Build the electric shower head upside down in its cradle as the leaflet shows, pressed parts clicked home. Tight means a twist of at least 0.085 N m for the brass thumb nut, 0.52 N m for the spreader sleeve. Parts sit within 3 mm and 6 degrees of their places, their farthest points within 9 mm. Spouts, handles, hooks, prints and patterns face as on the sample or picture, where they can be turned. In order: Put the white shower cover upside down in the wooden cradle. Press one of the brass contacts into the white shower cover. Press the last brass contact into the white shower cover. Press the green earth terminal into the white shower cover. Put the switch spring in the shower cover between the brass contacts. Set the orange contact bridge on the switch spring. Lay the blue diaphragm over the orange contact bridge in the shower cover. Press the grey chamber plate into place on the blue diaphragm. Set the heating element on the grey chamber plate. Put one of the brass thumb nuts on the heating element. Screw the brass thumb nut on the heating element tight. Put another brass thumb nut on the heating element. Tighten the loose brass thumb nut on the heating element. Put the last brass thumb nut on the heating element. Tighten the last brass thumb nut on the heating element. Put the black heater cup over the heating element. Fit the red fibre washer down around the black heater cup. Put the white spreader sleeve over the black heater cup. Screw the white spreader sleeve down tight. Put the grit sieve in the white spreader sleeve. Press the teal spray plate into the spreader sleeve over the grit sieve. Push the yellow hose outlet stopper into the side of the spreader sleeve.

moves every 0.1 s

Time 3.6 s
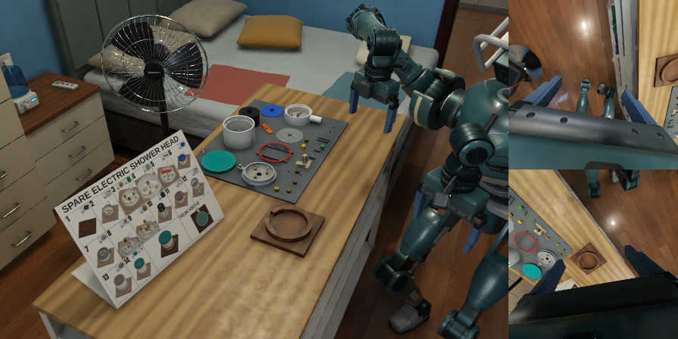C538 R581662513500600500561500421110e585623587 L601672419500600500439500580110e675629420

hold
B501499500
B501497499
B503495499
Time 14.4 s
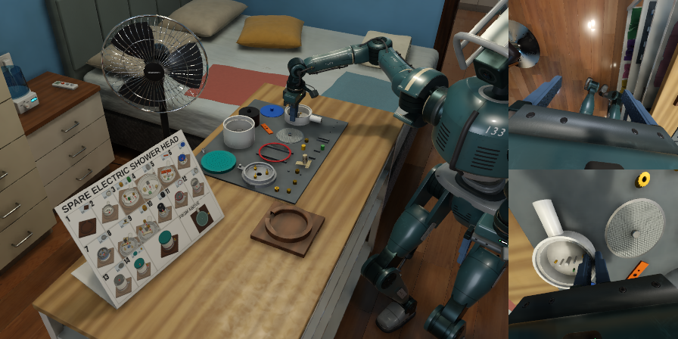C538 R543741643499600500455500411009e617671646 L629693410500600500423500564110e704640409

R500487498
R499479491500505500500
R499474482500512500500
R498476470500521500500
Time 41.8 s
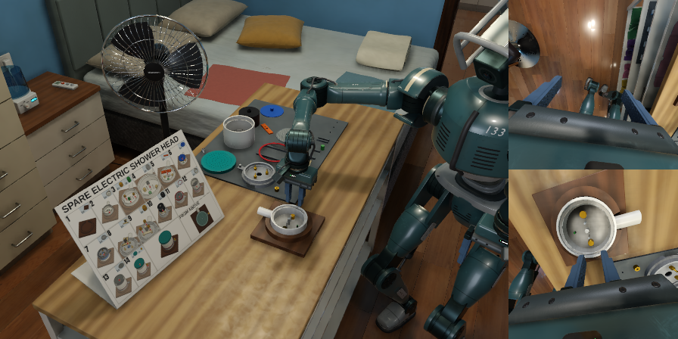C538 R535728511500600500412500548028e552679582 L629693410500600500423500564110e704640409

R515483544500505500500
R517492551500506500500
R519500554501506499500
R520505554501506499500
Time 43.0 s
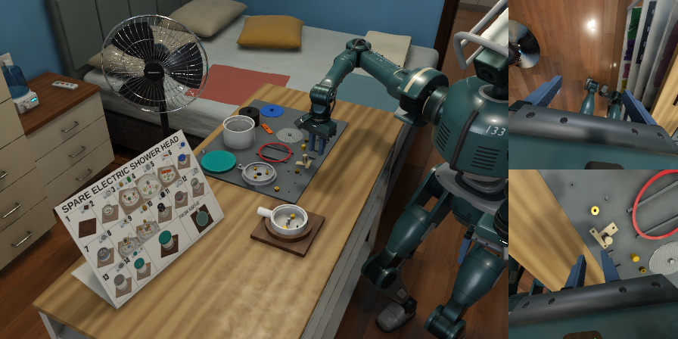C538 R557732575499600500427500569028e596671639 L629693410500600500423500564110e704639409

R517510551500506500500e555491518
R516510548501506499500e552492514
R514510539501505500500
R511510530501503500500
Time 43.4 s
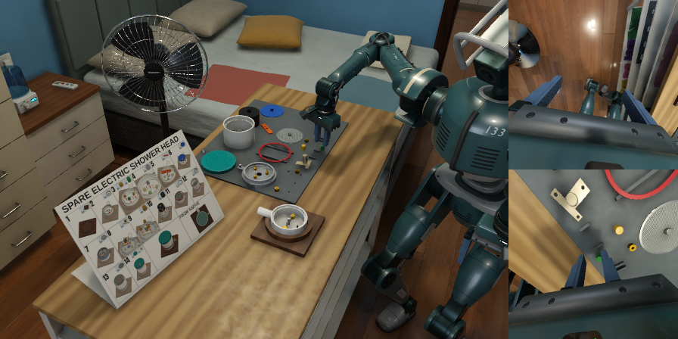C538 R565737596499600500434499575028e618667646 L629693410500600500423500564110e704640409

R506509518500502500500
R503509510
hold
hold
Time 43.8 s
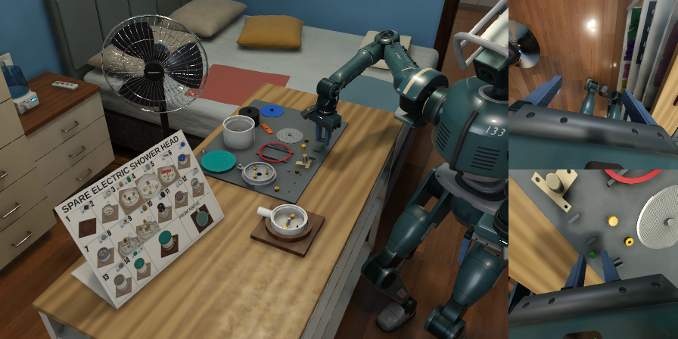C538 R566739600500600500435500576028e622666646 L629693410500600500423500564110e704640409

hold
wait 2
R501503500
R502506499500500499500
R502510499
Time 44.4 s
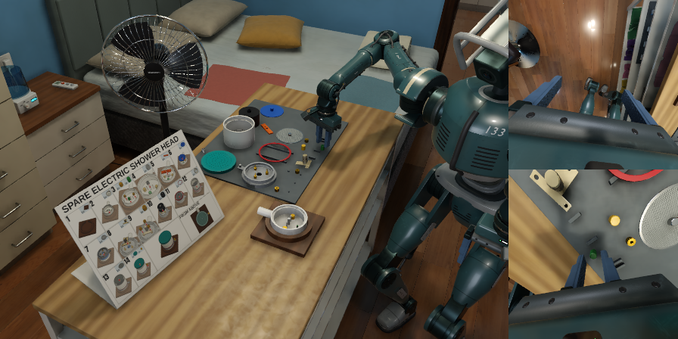C538 R566741600500600500435500576028e622666646 L629693410500600500423500564110e704640409

R500511500
R500510500
R500506500
R500503500
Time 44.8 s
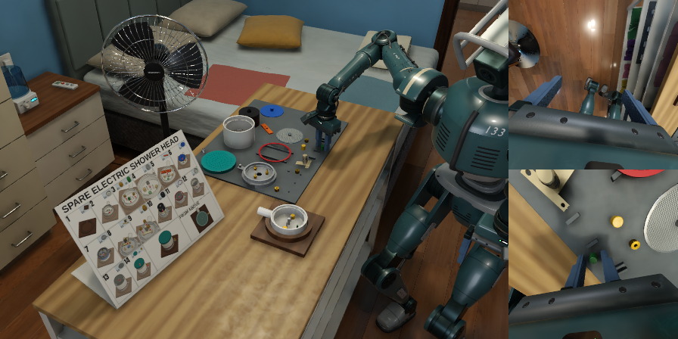C538 R566745600501600500435500576028e620666646 L629693410500600500423500564110e704640409

hold
hold
R500500500500500500472
hold
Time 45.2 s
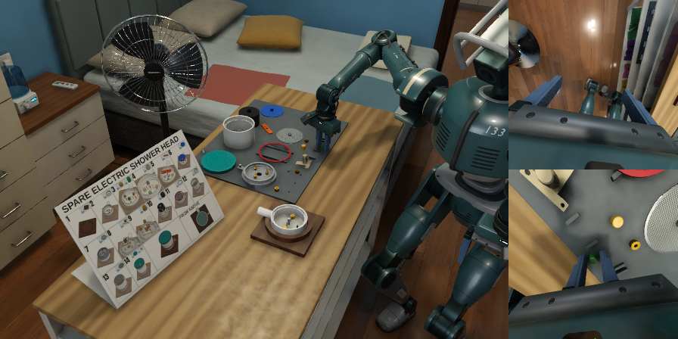C538 R566745600501600500435500576020e620666646 L629693410500600500423500564110e704640409

hold
hold
hold
hold
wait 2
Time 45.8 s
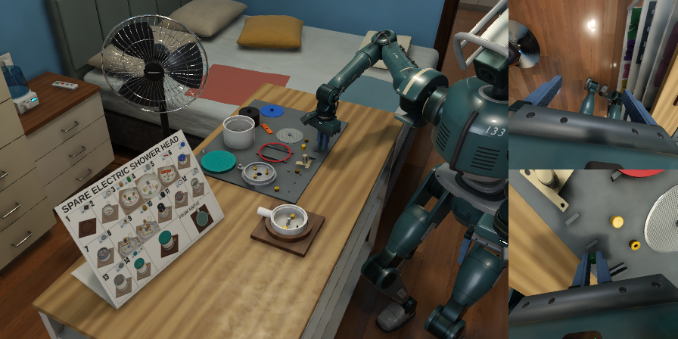C538 R566745600501600500435500576012e620666646 L629693410500600500423500564110e704640409

R500494500
R500487499e505501501
R498482492500503500500e497504499
R494479482500506500500e486505498
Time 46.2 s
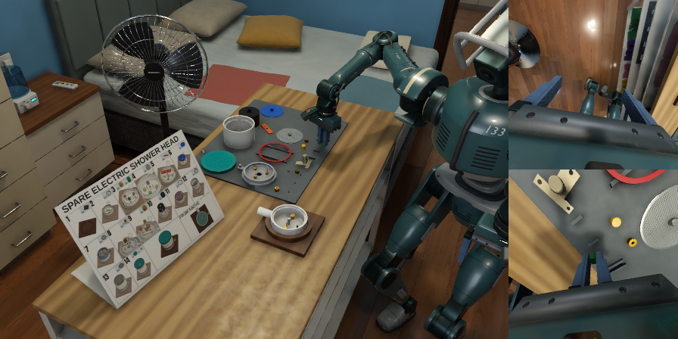C538 R566739598500600500437500578012e621666646 L629693410500600500423500564110e704640409

R490480467501511500500e470507497
R487484456500514500500
R485489450500516500500
R484492447500517500500
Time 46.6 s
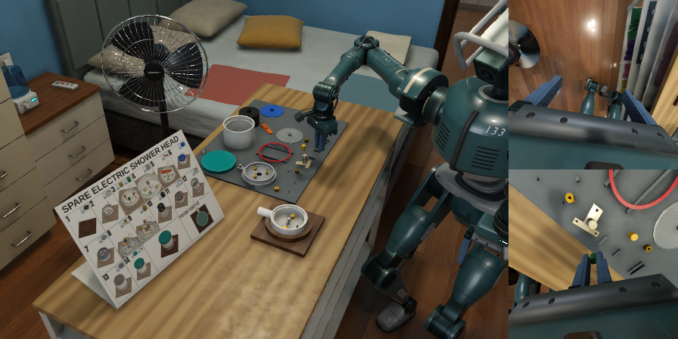C538 R560732579500600501454500589012e603669642 L629693410500600500423500564110e704640409

R485495447500518500500
R485496446500518500500
R484497448500518500500
R484497448500518500500
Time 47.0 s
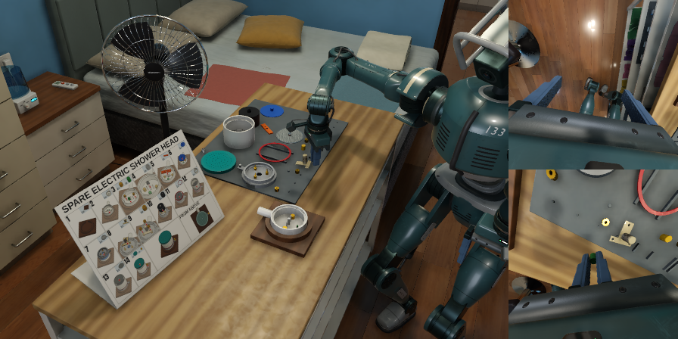C538 R554731557501600501479499598012e580673629 L629693410500600500423500564110e704640409

R484496447500518501500
R484496446500518501500e460504454
R484496447499517501500
R484496447499517500500
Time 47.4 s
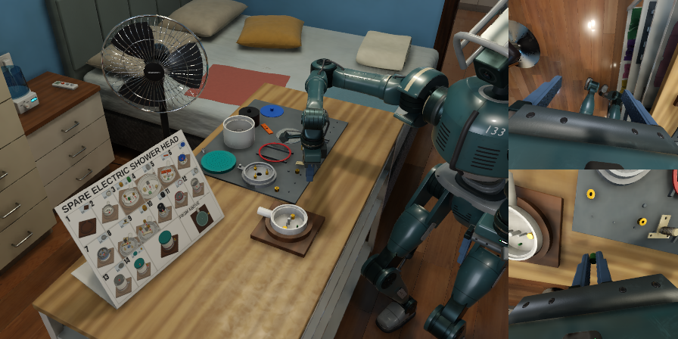C538 R548729537501600501501499600012e563676610 L629693410500600500423500564110e704639409

R485497447500518500500
R485497447500518501500
R484498448500517501500
R485499450500516500500
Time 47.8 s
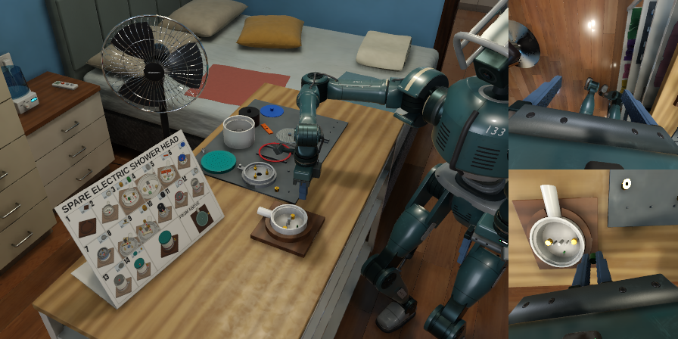C538 R540728511501600501530499595012e553677587 L629693410500600500423500564110e704639409

R487501455500515500500
R489504463499512501500
R492509475499508501500
R495513486500505501500
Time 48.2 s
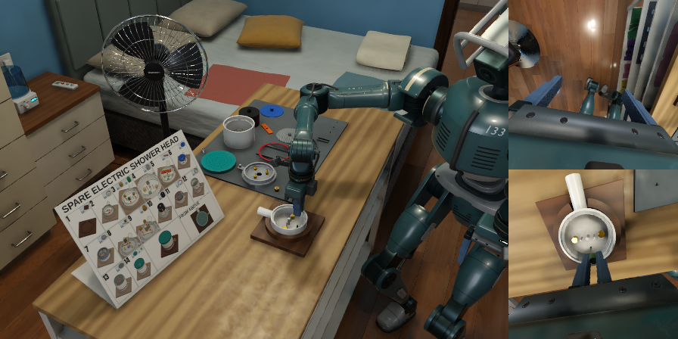C538 R536730497501600501544499590012e551678571 L629693410500600500423500564110e704639409

R498514494
R500511499
hold
hold
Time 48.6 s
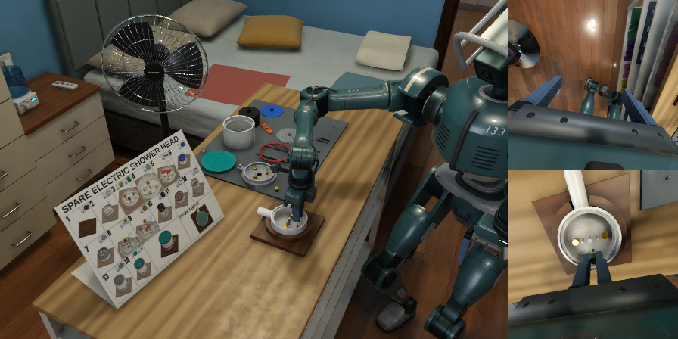C538 R536734497500600501545499589012e551680570 L629693410500600500423500564110e704639409

R500500500
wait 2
R500503500
R500507500
R500511500
R500513500
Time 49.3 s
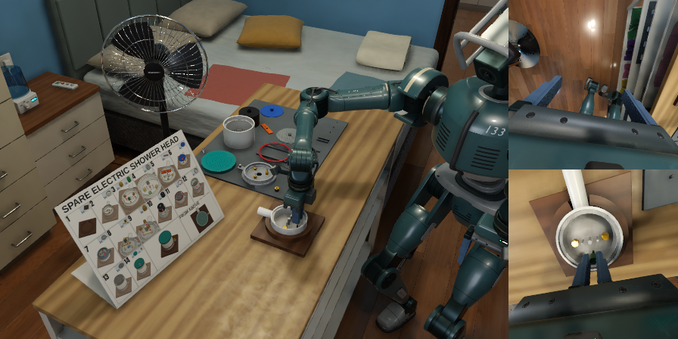C538 R536736497500600501545499589012e551681569 L629693410500600500423500564110e704639409

R500511500
R500509500
R500507500
R500506500
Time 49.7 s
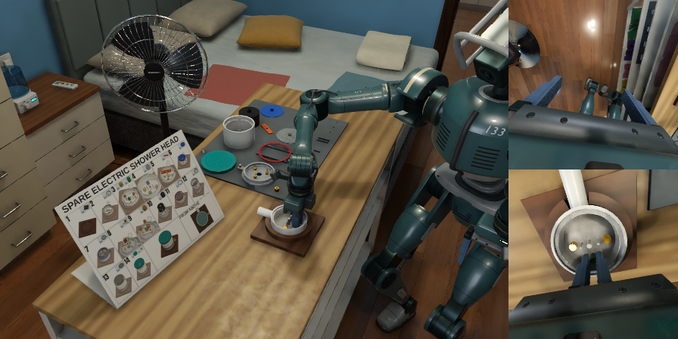C538 R536740497500600501545499589012e552683569 L629693410500600500423500564110e704639409

hold
R500503500
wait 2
R500506500
R500509500
R500513500
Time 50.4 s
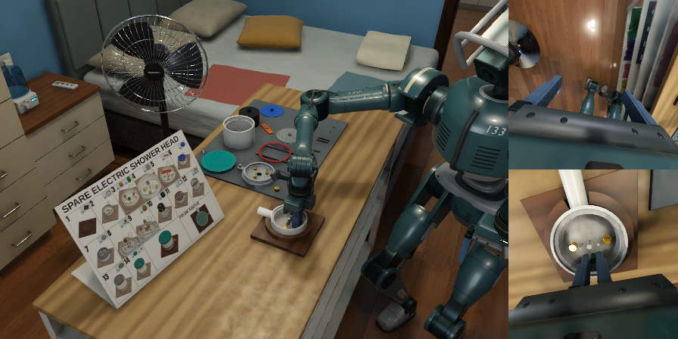C538 R536741496500600500545500589012e552683569 L629693410500600500423500564110e704639409

R500517500500500499500
R500519500
R500520500
R500520500
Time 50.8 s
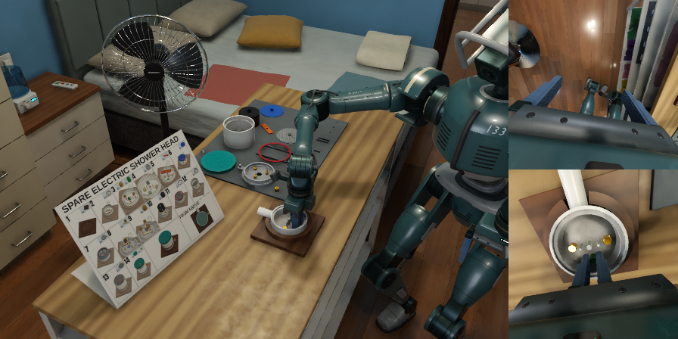C538 R536741497500600500545500589012e552684569 L630693411499600500423500564110e704639409

hold
hold
R500518500
hold
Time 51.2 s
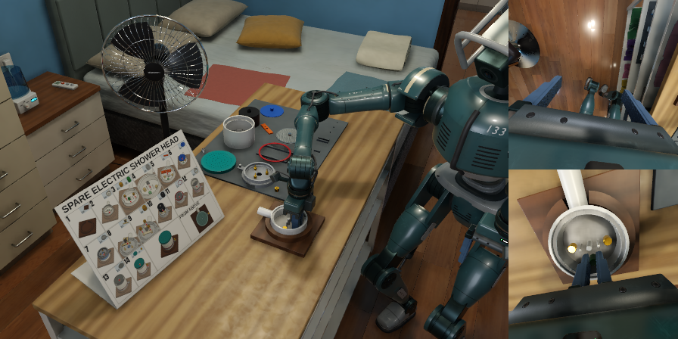C538 R536742496500600500545500589012e552684569 L629693411499600500423500564110e704640409

R500516500
R500513500
R500510500
R500505500
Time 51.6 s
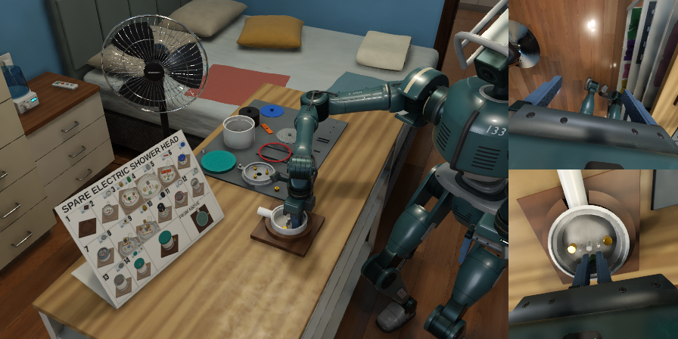C538 R536742496500600500545500589012e552684569 L629693410500600500423500564110e704640409

R500500500
R500497500
R500495500
hold
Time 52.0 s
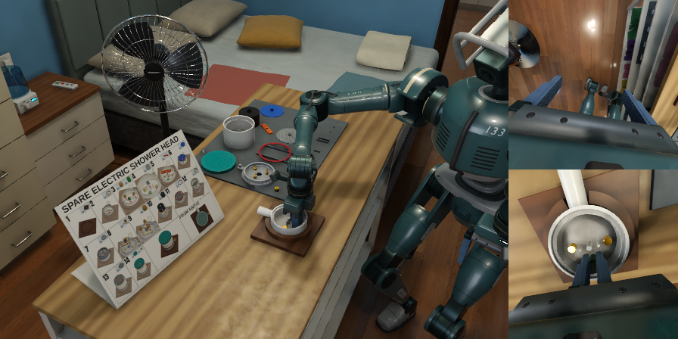C538 R536741496501600501545499589012e552684569 L629693410500600500423500564110e704640409

hold
hold
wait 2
R500502500
R500504500
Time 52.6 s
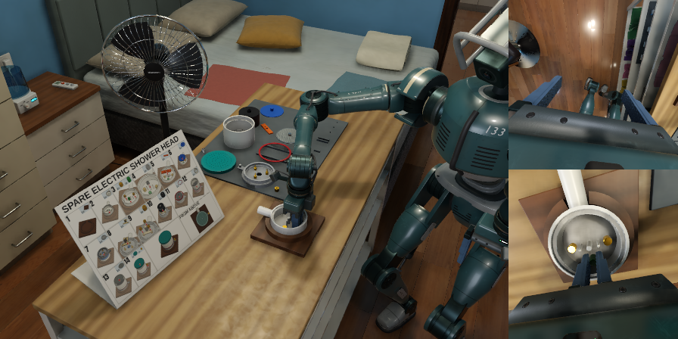C538 R536741497501600500545499589012e552684570 L629693410500600500423500564110e704639409

hold
R500501500500500500510
R500500500500500500507
hold
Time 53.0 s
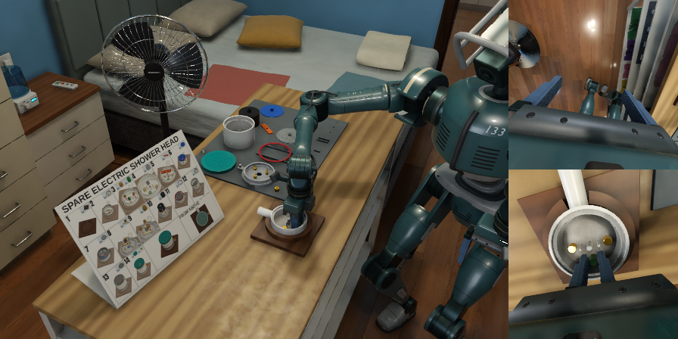C538 R536742496501600500545499589019e552684569 L629693410500600500423500564110e704639409

hold
R500499500
R500495500
R500488500
R499476501
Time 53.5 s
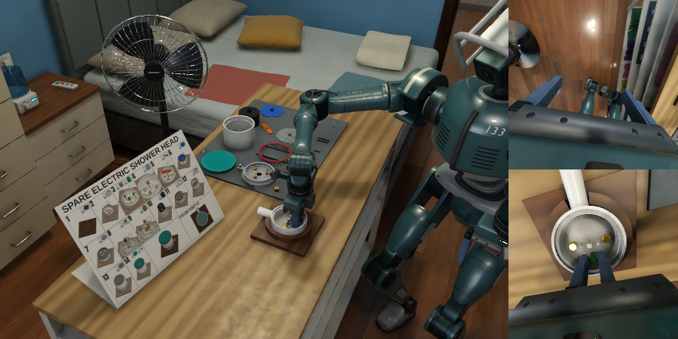C538 R536738497501600500545499589019e552683570 L629693410500600500423500564110e704639409

R497467503500500501509e498481503
R490465512500498503500e499481511
R482470522500496505500
R474479532500495507500
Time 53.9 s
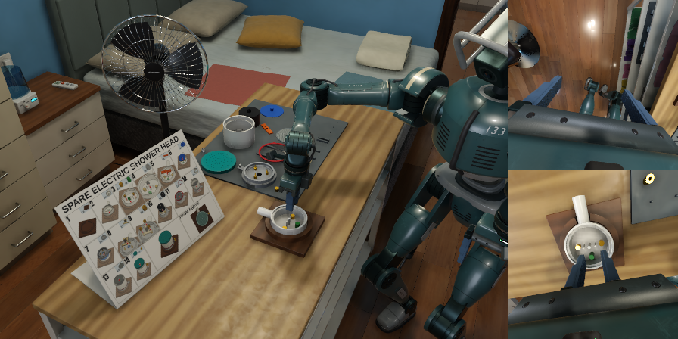C538 R531725503495600500542502591028e551676574 L629693410500600500423500564110e704639409

R469489539500495509500
R466495541500494510500
R465500542500493510500
R465504542501493509500
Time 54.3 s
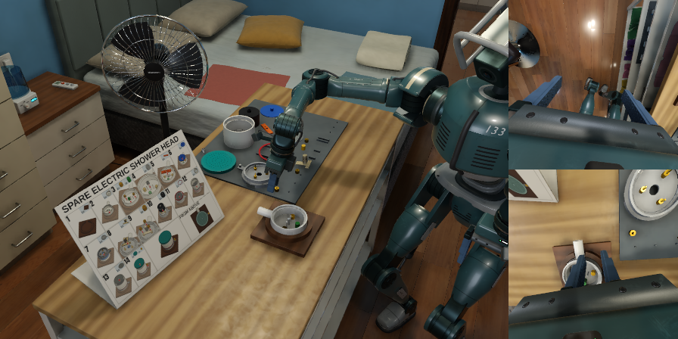C538 R516723521481598499533507594028e554675589 L629693410500600500423500564110e704639409

R465505543501494510500
R466505542501494510500
R466506542502494510500
R465506543502494510500
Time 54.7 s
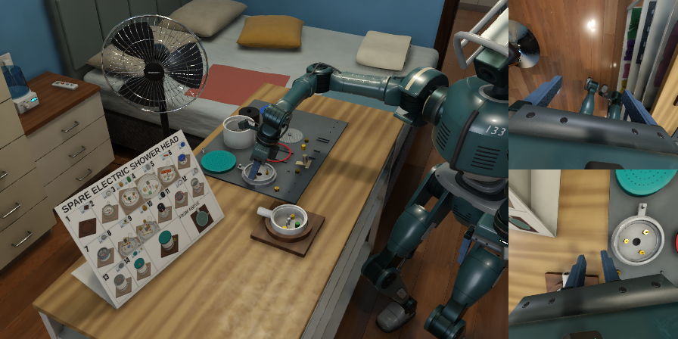C538 R501725539468595499523509597028e558676602 L629693410500600500423500564110e704639409

R465506543502494510500
R466505542502494510500
R465505543502494510500
R465505542502494510500
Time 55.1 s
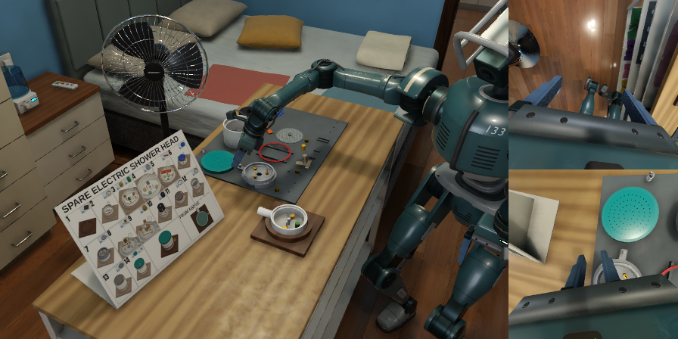C538 R487728557455589498513509599028e563677611 L629693410500600500423500564110e704639409

R465505542502494510500
R466506542503494510500
R466506542503495510500
R466507543503495510500e504500506
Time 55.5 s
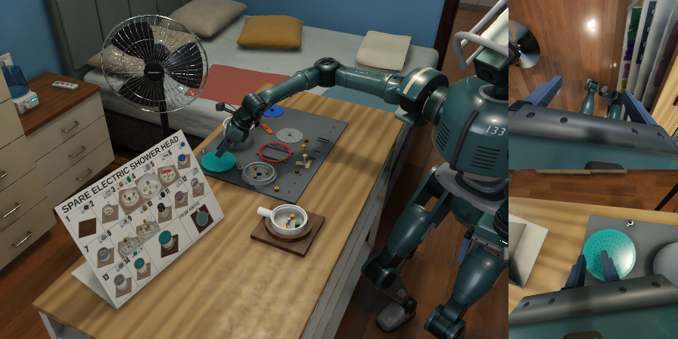C538 R472730575443582497503506600028e567677615 L629693410500600500423500564110e704639409

R466507542503495510500e501499502
R467509540503495510500
R471511536503496509500
R477513528503497507500
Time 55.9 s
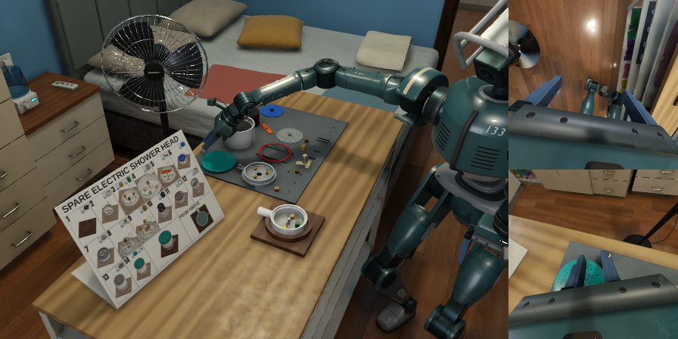C538 R459734591433574496496501600028e566678615 L629693410500600500423500564110e704639409

R483513520502498506500
R490512512
R496510505501499501500
R499506500
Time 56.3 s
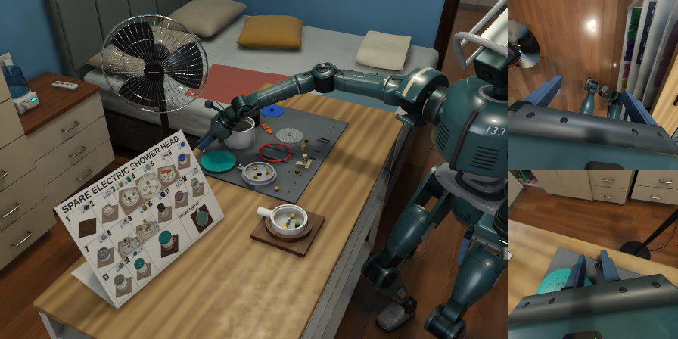C538 R455739595430571496494499600028e565681613 L629693410500600500423500564110e704639409

R500502500500500500500
hold
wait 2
R502504501
R504508502500501500500
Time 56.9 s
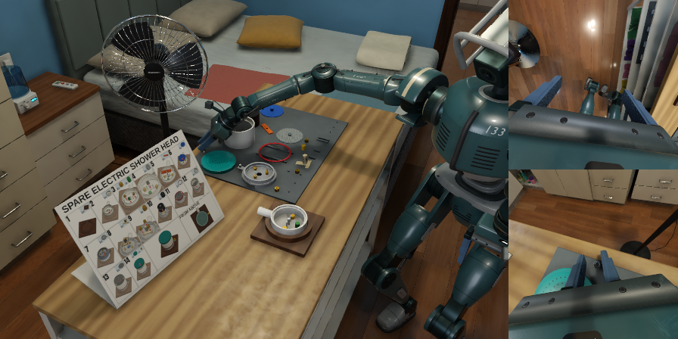C538 R455740595430571496494500600028e565681613 L629693410500600500423500564110e704639409

R503510502
R502510501
R501510501499500500472
hold
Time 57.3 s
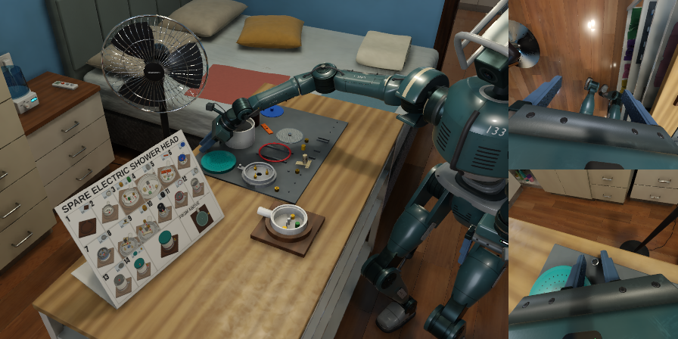C538 R456741596431572497494499600027e565682612 L629693410500600500423500564110e704639409

R500508501
hold
hold
hold
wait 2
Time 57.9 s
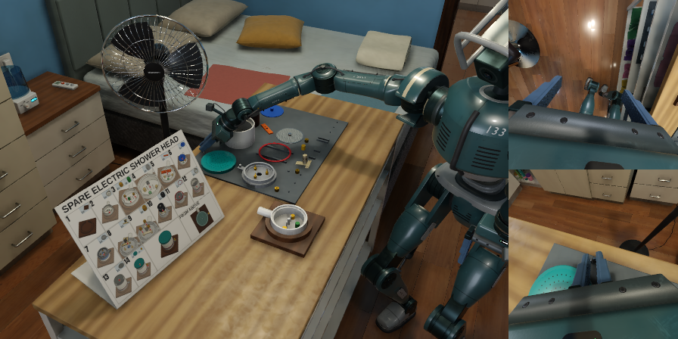C538 R456742596431572497494498600012e565682612 L629693410500600500423500564110e704639409

R500507501498501501513
hold
hold
hold
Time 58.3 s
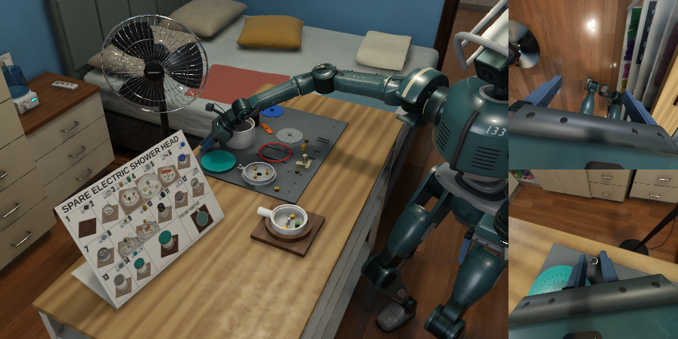C538 R456742596431573498495498600025e565682612 L629693410500600500423500564110e704639409

R499504501
R499500501498501502500
R499497501498503502500
R500497501498505501500
R500498500499507500500
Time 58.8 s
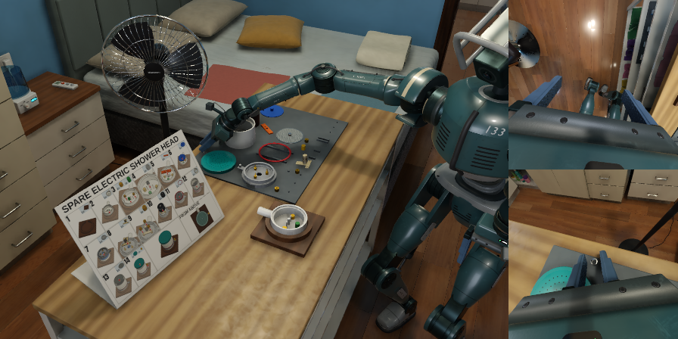C538 R456741596431572500498499600025e565681613 L629693410500600500423500564110e704640409

R500499500499509500500
R500500500499509500500
R500501500500509500500
R500501500500510499500
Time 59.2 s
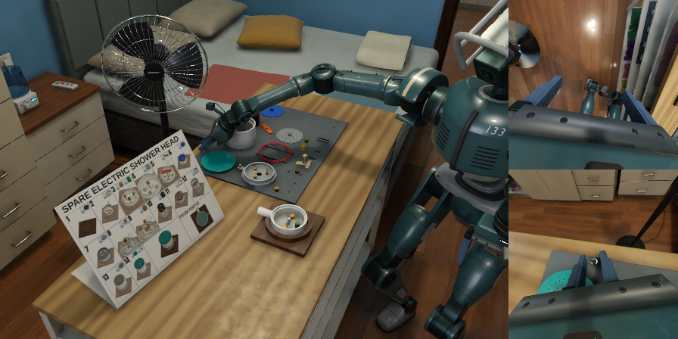C538 R456741596432573508511500599025e564681611 L629693410500600500423500564110e704639409

R500501500500510500500
R499500501500510500500
R500501500500509500500
R500501500501509500500
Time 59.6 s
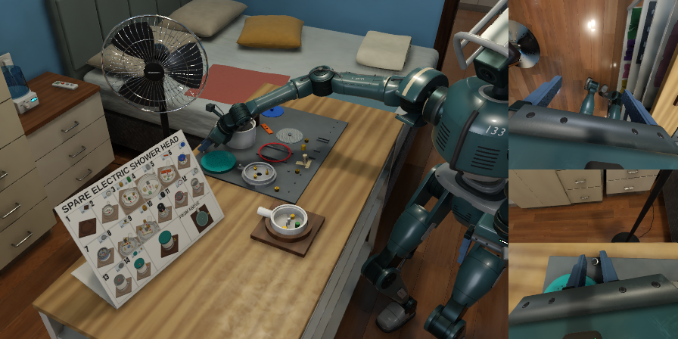C538 R456741596434573516524500597025e562682608 L629693410500600500423500564110e704639409

R500501500501509501500
R500500500500509501500
R500500501500509501500
R500501500501509501500
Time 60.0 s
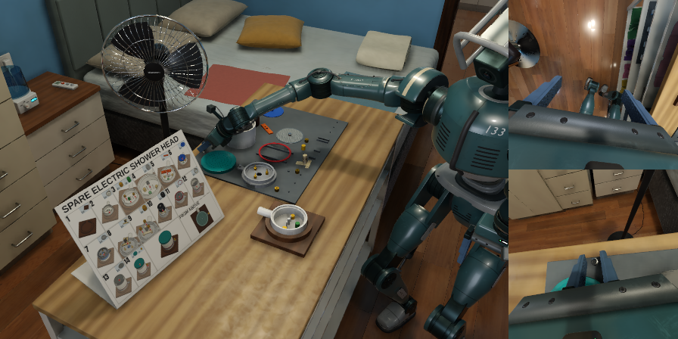C538 R456741597436572526538500593025e560683605 L629693410500600500423500564110e704639409

R500502500501507501500
R500503501500505501500
R500505500
R500505499500501500500
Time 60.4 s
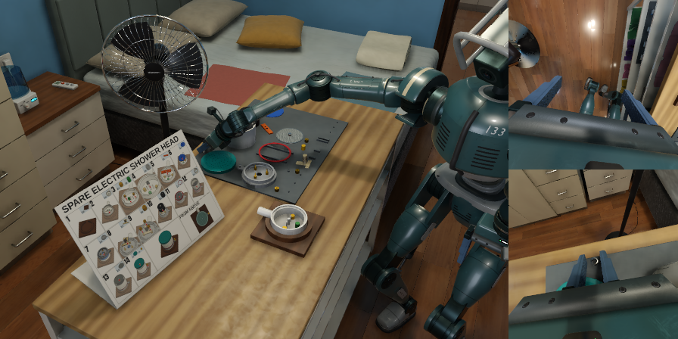C538 R456743597437571532545500589025e559684602 L629693410500600500423500564110e704639409

R500503500
hold
hold
R500500500500500500475
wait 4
